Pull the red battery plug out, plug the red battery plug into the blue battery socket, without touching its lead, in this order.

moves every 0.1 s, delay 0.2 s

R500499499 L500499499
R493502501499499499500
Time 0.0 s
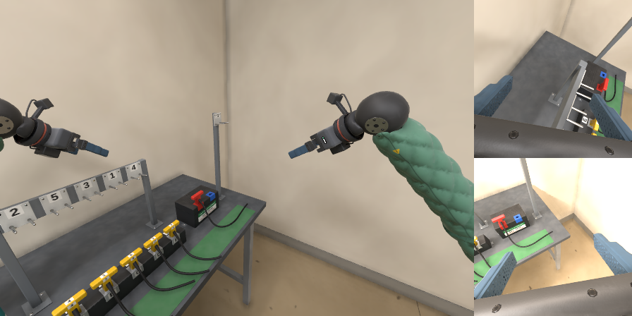C522 R551548385459559570581487558110e658603319 L386552387522562575597497475110e322606274

R481507504498498498497
R468512509496496498500
R458516512495495497495 L500499499
R452518513494495496500
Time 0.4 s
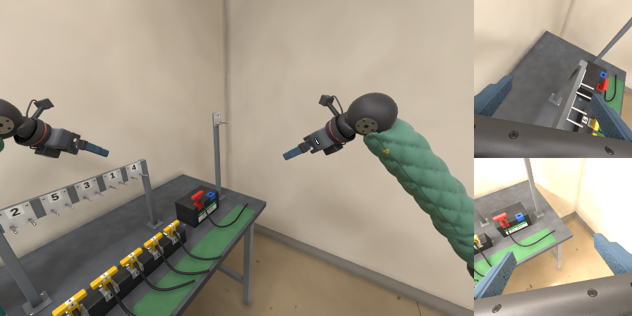C522 R545550387459561568579486560110e655603322 L386552387522562575597497475110e322606274

R449519513494494496500
R450520513493494496500
R451520512493494496495
R450519513494494497500e453508527
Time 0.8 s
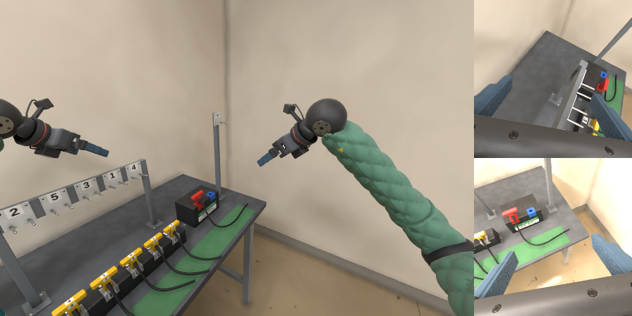C522 R525559393458569559573488567105e640605336 L387552387522562575597496475110e322606273

R451519513494494497500e454509524 L502498499
R451520513494494496500e453506523
R452519513494494496496
R453521513494494497500
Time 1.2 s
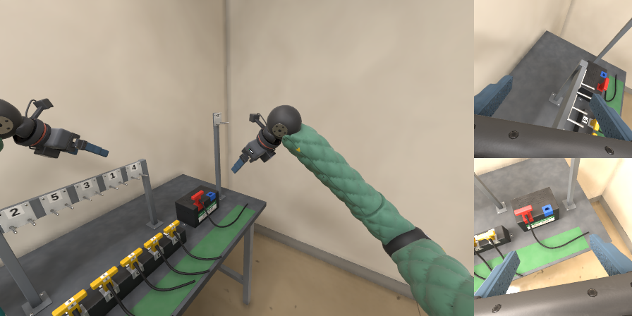C522 R504568399457577548566491574100e622607347 L387552387522562575597496475110e322606273

R454522513494494497500
R455525513494495496500
R456528514494494496496
R461531513494494497500
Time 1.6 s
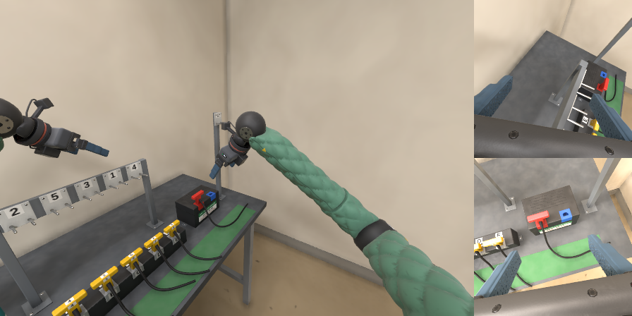C522 R484577405458583536559495580096e604608355 L387552387522562575597496475110e323606273

R466533512494495497500
R474531510496496498500e473512502
R482525507498498499500e480513499
R492516504
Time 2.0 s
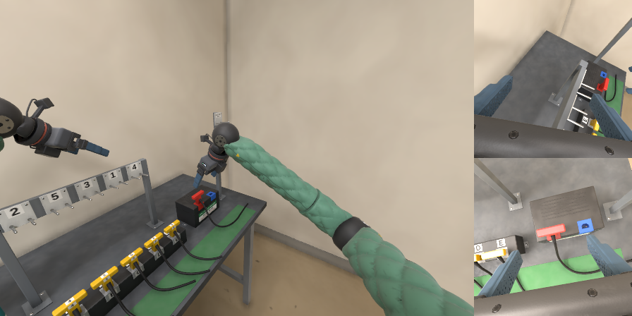C522 R467591410460588525552499585092e590609359 L387552387522562575597496475110e323606273

hold
hold
R501498499
hold
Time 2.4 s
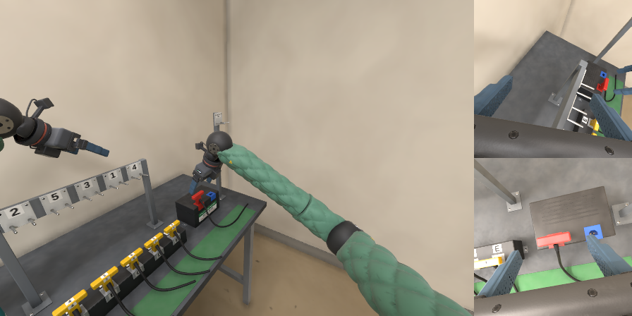C522 R464598412461589524552500586092e585613358 L387552386522562575597496475110e323606273

hold
L501498499
R503496499
hold
hold
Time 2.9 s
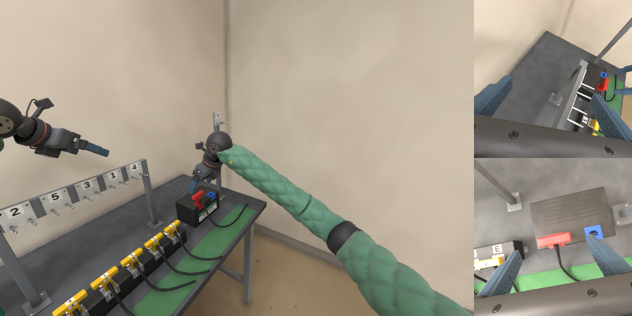C522 R463598412461589524552500586092e586613358 L387552386522562575597496475110e323606273

hold
R498510501500500500490
R495521502500500500484
R492527503500501500500
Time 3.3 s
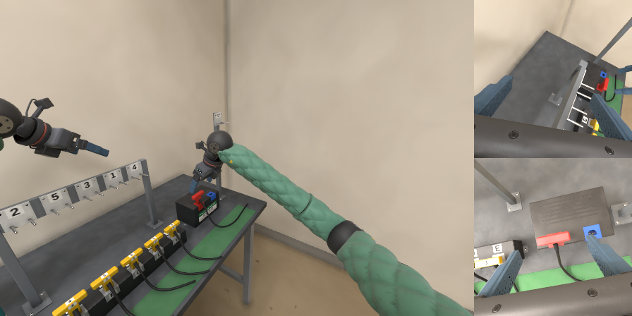C522 R464597412460589524552500586092e586613358 L387552386522562575597496475110e323606273

R491526504
R492522504
R494517503
R497508501
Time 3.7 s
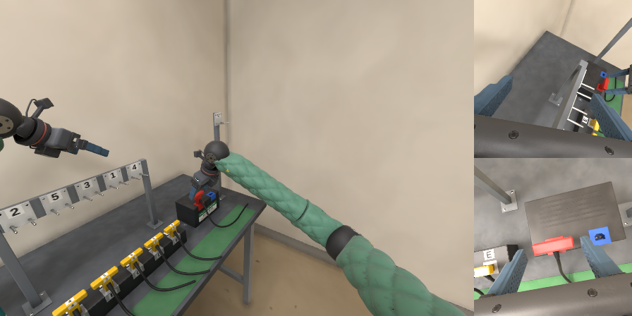C522 R461608414461589524552500585076e585617357 L387552386522562575597496475110e323606273

R499501500
hold
R501499499500500500460
R501499499500500500460
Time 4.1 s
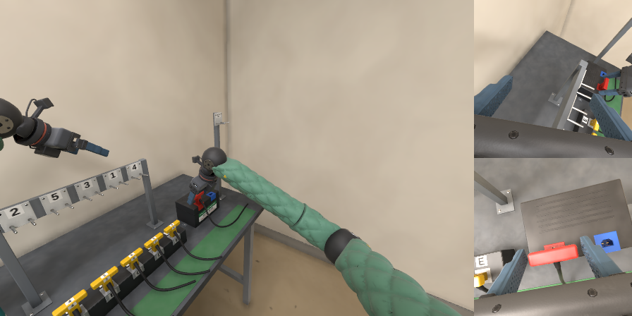C522 R459613415461589524552500585076e584619356 L387552386522562575597496475110e323606273

R501498499500500500460
R501498499500500500460
R501498499500500500490
R501498499500500501490
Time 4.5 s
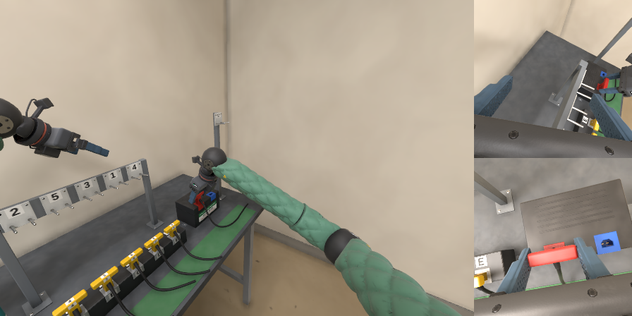C522 R459613415461589524552500585059e584619356 L387552386522562575597496475110e323606273

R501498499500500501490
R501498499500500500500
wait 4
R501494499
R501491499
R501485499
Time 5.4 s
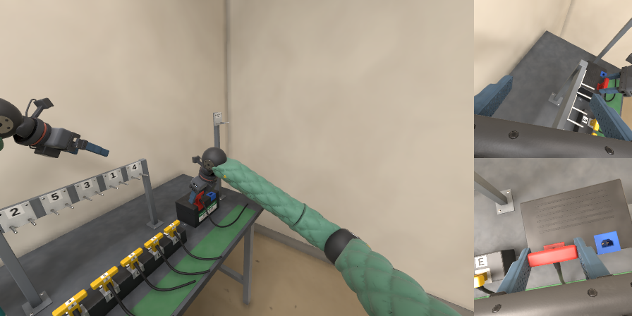C522 R459613415461589524552500585059e584619356 L387552386522562575597496475110e323606273

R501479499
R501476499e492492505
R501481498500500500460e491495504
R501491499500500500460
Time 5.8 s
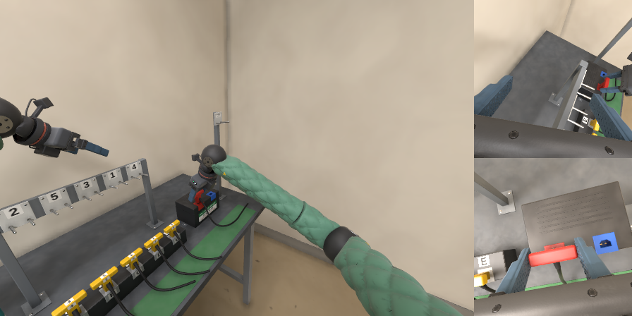C522 R459609415461589524552500585060e583617357 L387552386522562575597496475110e323606273

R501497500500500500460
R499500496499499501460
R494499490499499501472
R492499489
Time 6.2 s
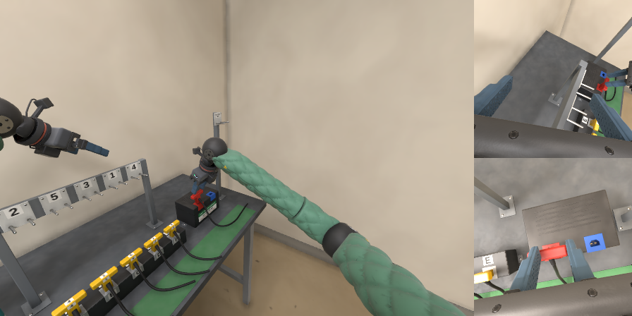C522 R460604417462589525553499585028e582615358 L387552386522562575597496475110e323606273

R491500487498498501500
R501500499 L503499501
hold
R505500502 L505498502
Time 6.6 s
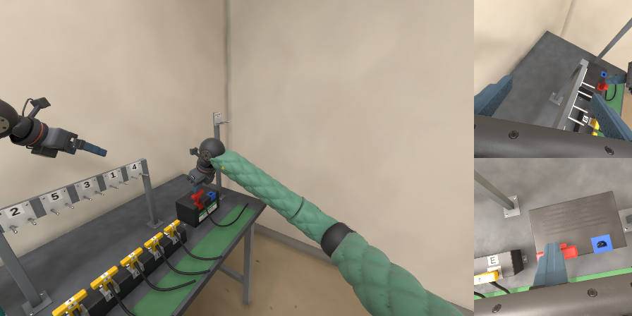C522 R458604415461589525552499585000e581615359 L386552386522562576597496475110e323606272

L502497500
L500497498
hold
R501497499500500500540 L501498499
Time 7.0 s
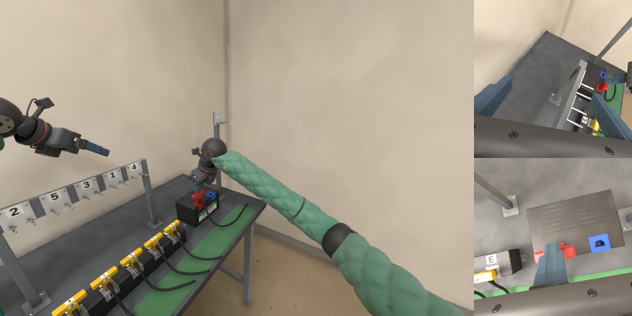C522 R459604415461589524552500585000e582615358 L387552387522562575597497475110e323606273

R502496500500500500540
R502496500500500500540
R502497499500500500540
R501498499500500500540
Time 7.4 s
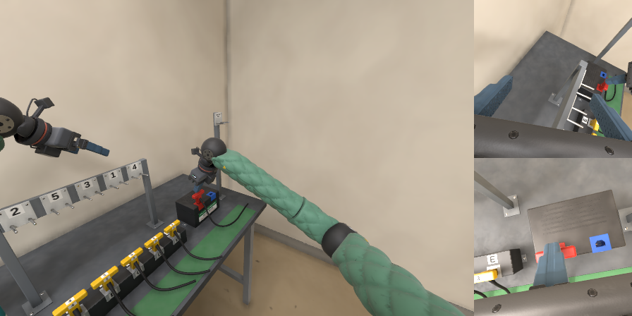C522 R459604415461589524552500585001e582615358 L387552387522562575597496475110e323606274

R501498499500500500540
R501498499500500500527
hold
hold
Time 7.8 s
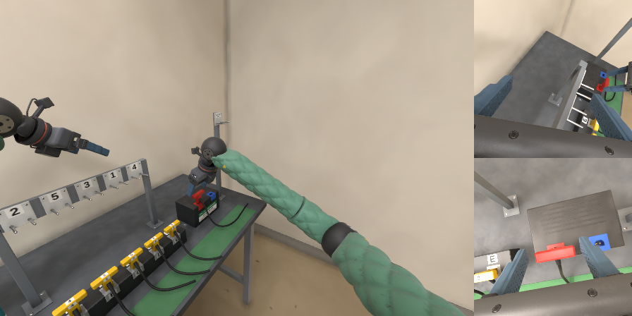C522 R459604415461589524552500585081e582615358 L387552387522562575597496475110e323606274

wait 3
R501507499500500500487
R500515499
R500520500499501499500
R500518500499501498500
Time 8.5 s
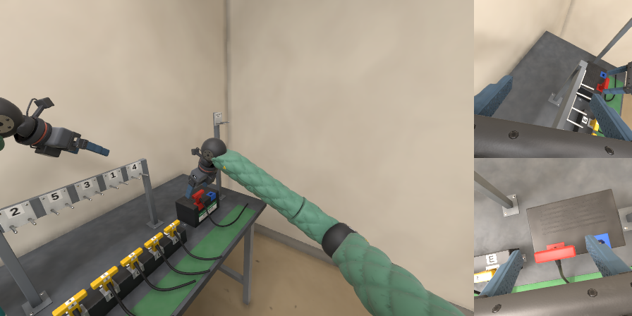C522 R459606415461589524552500585088e582615358 L387552387522562575597496475110e323606274

R500510499
hold
hold
R501498499500500500460
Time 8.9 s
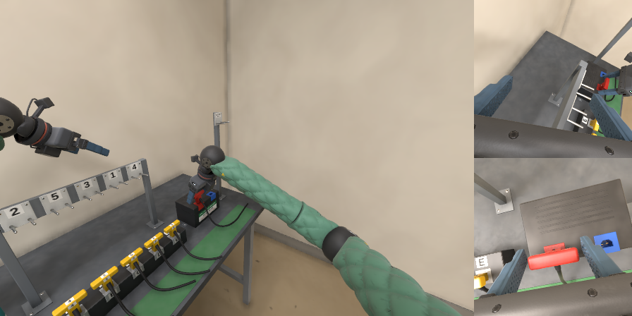C522 R458612415463590523553500585076e582618357 L387552387522562575597496475110e323606274

R501499499500500500460
R501499499500500500460
R501498499500500500460
R501498499500500500490
R501498499500500500490
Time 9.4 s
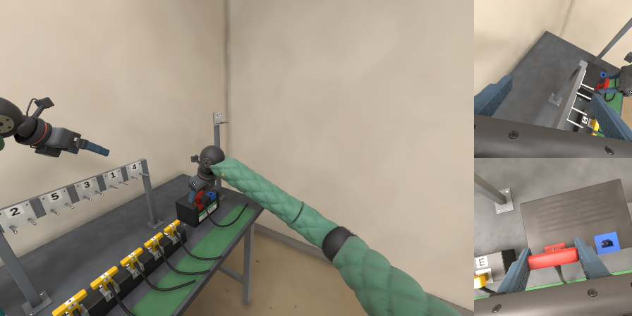C522 R458612415463590523553500585059e582618357 L387552387522562575597496475110e323606274

R501498499500500501490
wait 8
R500496499500500499500
R500494499499500499500
R500490499
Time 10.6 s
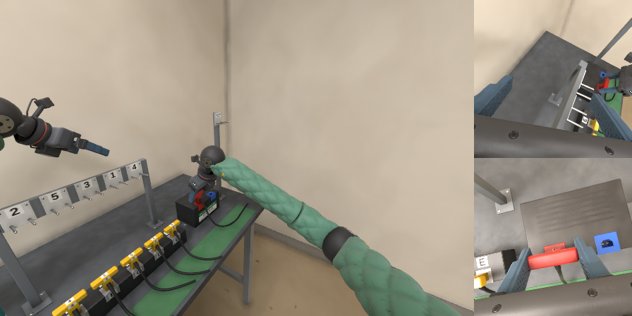C522 R458612415463590523553500585059e582618357 L387552387522562575597496475110e323606274

R500487499
R500483498
R501484498
R501487499
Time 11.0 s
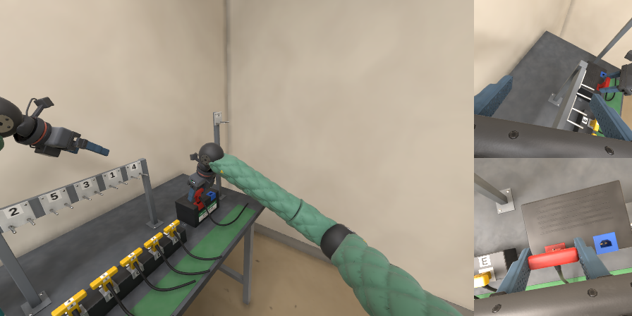C522 R458610415464591522553501585059e581616357 L387552386522562575597496475110e323606273

R501489500
R501492500 L502499500
hold
hold
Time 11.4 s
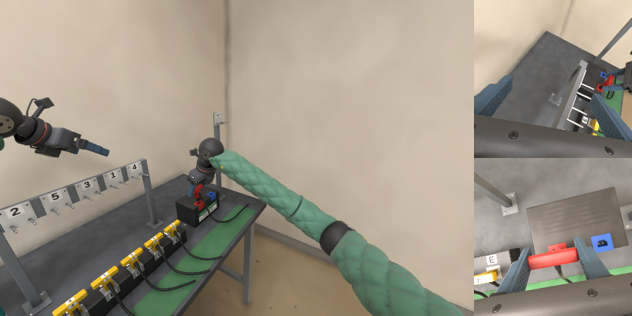C522 R458605415464591522553501585059e581614359 L387552387522562575597496475110e323606274

hold
R508498510
R515498522e501498501
R522498531e503497501
R523500533
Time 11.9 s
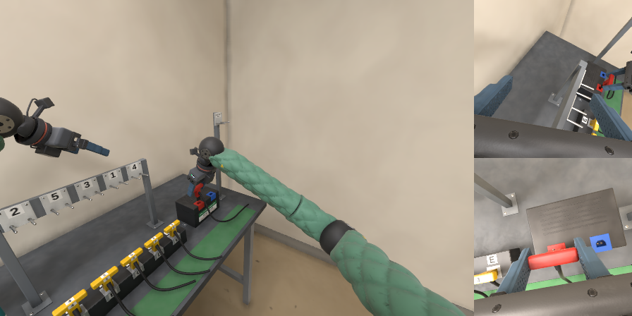C522 R459605417464591522553500585059e581613359 L388552387522562575597496475110e323606274

R519502527
R513504519
R507503509
hold
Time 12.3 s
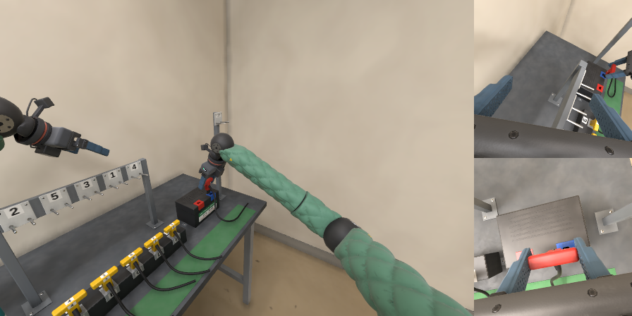C522 R467605430464591521553501585059e584611359 L387552387522562575597496475110e323606273

hold
hold
R502500500
R502502500
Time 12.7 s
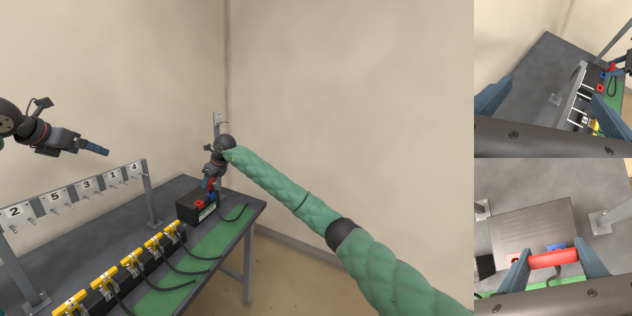C522 R469606432464591522553501585059e585611359 L387552387522562575597496475110e323606273

R502504499
R501505499
R501507499
R502509499500500499500
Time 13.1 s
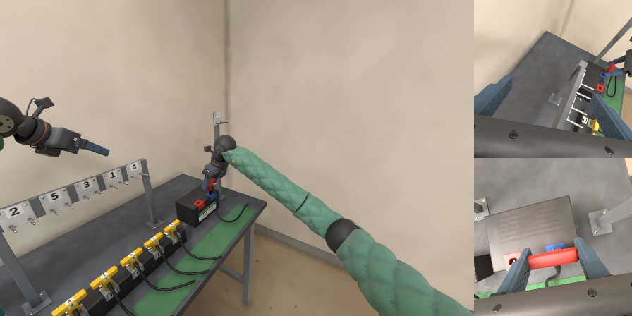C522 R469608432464591522553501585059e585612359 L387552387522562575597496475110e323606273

R502511500
R501513500
R501512500
R501514500
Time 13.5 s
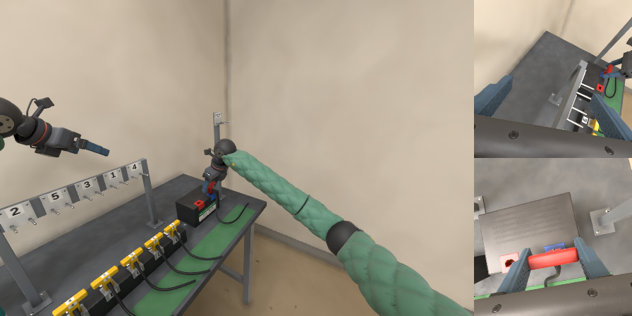C522 R469612433464591522553501585059e586613358 L387552387522562575597496475110e323606274

hold
hold
R501505499
R502501499
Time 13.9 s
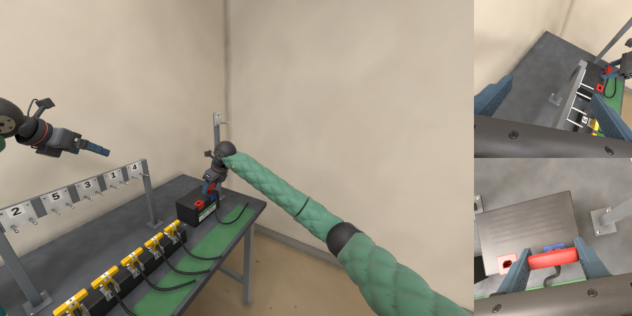C522 R469613433464590522553501585059e586614358 L387552387522562575597496475110e323606274

R502498499
R502495499
hold
hold
R501496499501500500505
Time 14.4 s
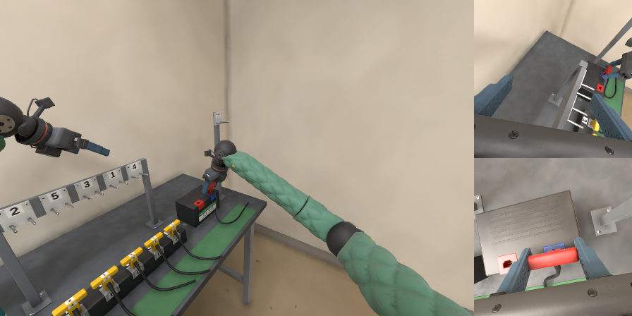C522 R469613432464591522553501585059e586614358 L387552387522562575597496475110e323606274

R500498499501500501527
hold
hold
hold
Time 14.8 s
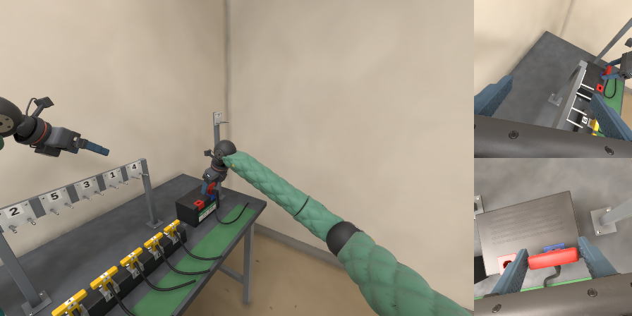C522 R469613432463590522553501585080e586614358 L387552386522562575597496475110e323606274

R501497498500500500504
R505489496
R509479494500500500509e499495502
R514468492e501491503
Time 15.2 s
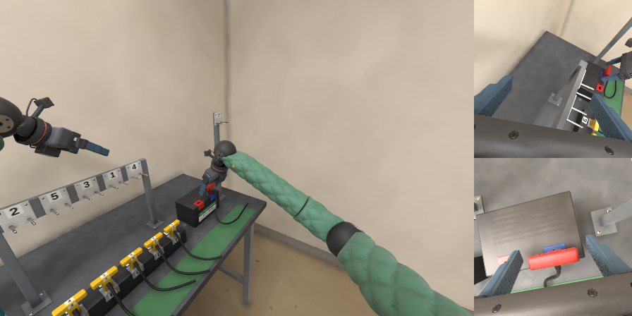C522 R468613432463590522553501585090e586614358 L387552387522562575597496475110e323606273

R515462490500500500507
R517460490
R515464491500500500504
R513469493
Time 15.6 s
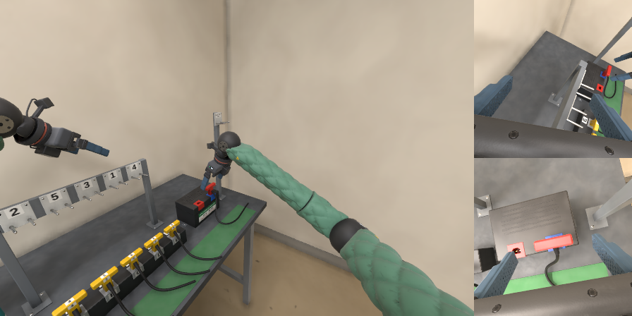C522 R473601429463590522553501585106e589610359 L387552386522562575597496475110e323606273

R509478494
R505488496
hold
hold
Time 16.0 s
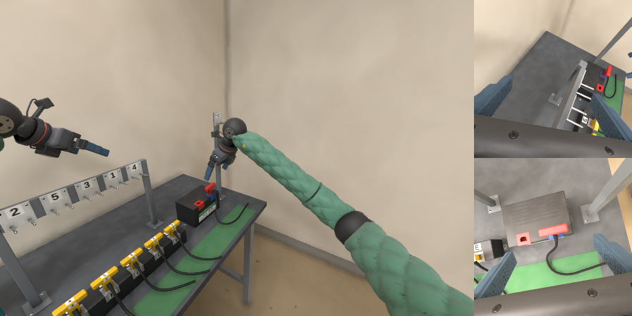C522 R478590427464590522553500585110e592604360 L387552387522562575597496475110e323606273

hold
hold
hold
hold
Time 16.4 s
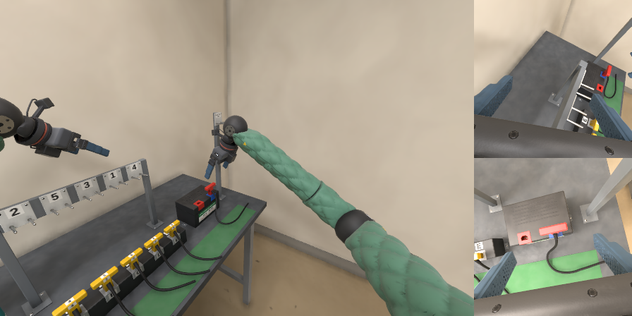C522 R478588426464590522553501585110e592604360 L387552387522562575597496475110e323606273

hold
hold
hold
hold
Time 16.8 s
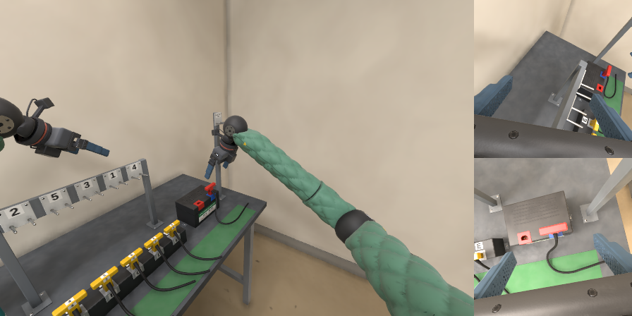C522 R478588426464590522553501585110e592604360 L387552387522562575597496475110e323606273

done
